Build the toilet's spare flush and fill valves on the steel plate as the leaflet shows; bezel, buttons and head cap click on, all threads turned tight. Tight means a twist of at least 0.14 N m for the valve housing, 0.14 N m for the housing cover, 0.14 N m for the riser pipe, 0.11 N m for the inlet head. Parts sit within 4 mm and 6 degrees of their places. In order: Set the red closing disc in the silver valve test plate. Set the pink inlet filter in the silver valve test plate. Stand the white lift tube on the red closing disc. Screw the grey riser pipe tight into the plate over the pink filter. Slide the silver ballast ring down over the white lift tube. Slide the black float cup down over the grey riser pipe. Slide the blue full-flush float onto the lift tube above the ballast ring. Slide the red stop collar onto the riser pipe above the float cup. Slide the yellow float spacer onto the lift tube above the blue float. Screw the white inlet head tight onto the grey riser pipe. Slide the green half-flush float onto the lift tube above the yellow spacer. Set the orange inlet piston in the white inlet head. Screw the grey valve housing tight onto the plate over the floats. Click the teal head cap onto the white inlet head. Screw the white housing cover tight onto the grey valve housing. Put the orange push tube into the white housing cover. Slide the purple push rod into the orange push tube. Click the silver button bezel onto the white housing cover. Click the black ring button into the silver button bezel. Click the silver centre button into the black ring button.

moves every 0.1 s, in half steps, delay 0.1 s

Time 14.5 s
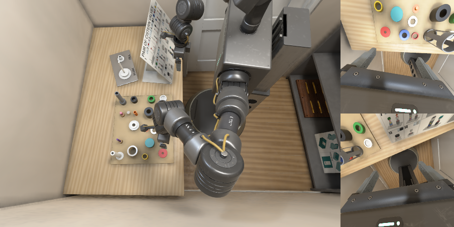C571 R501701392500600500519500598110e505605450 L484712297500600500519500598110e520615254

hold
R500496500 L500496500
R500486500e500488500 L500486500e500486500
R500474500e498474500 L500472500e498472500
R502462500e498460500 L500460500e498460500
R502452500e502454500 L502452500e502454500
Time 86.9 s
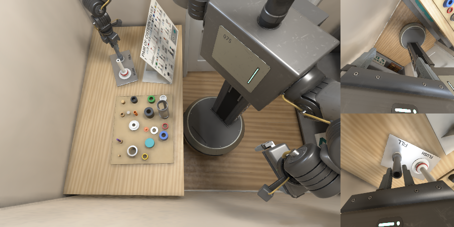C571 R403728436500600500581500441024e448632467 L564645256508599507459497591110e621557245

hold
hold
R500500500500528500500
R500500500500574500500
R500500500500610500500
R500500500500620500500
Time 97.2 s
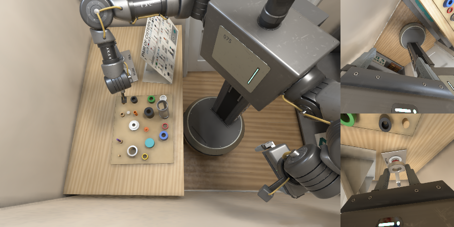C571 R421716374478585548409500459043e432611379 L564645256508599507459497591110e622557245

R466480606500506500500
R470486606500506500500
R477500602
R483512588
R489520556500502502500
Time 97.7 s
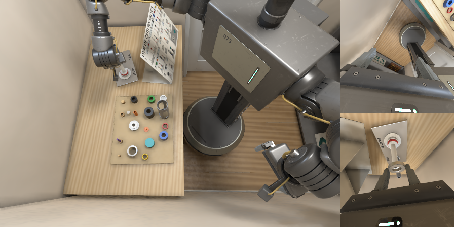C571 R413712401481585549407500464043e428608406 L564645256508599507459497591110e622557245

R496522528
R500514508
hold
hold
hold
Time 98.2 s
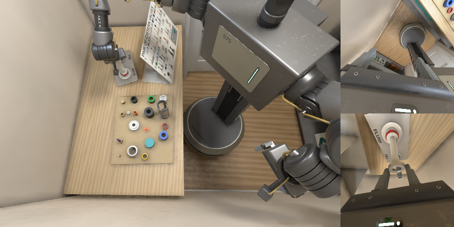C571 R412716409481585549407500464043e428612414 L564645256508599507459497591110e622557245

hold
R498504502
R498508504
R500512502
R500520500
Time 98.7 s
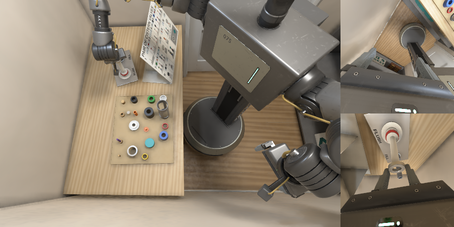C571 R411717410481585549407500464043e428612414 L564645256508599507459497591110e621557245

R500538500e494540496
R500558500e492560502
R500576500e494572496 Le500500500
R500584500e496578494 Le502504502
R500584500e500578494
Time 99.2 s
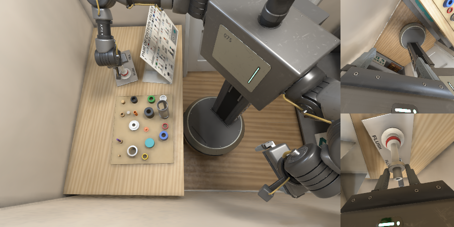C571 R411729410481585550406500465043e426624413 L564645256508599507459497591110e621557244

R500574500e502568494
R502554500e504552496
R502534500500500500513e502530498
R500516500e502516504
Re500504502
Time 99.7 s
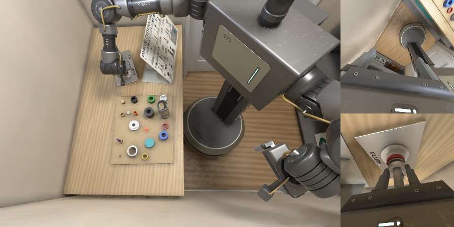C571 R411746410481585550406500465044e427639411 L564645256508599507459497591110e621557244

hold
hold
hold
hold
R500482500
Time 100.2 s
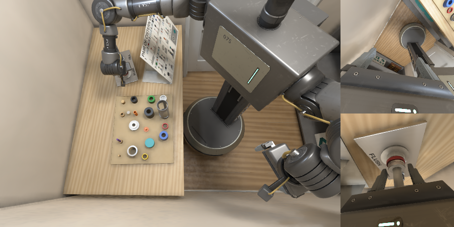C571 R411747410481585550406500465056e427640411 L564645256508599507459497591110e622557245

R500458500
R500428500
R502404500
R502396500500500500500e502430528 Le500498500
R500406498e504424512
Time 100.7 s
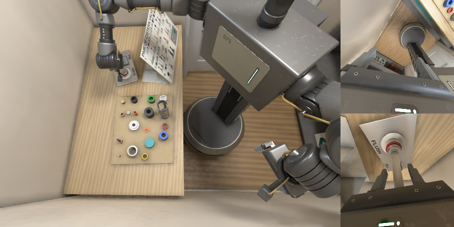C571 R411731410481585549407500464056e427631416 L564645256508599507459497591110e622557245

R500432494e504438500
R502458482
R507486452498494498500
R513506418494486496512
R523520398488474494500
